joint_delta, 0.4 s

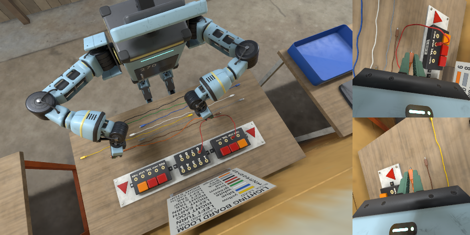R joints 132 58 -123 118 67 -92 -23, 466 -400 997, 20 -50 -84, -96 7 -27, 11. L joints 124 22 -113 110 77 -97 -3, 477 169 996, 29 48 -83, 95 -6 30, 11. Torso joints 463. Base. Camera 689 -137 1885, -30 13 -95, 40 91 0

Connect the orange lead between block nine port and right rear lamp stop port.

R529598542573474581549489 L507432562515463546653489 T499
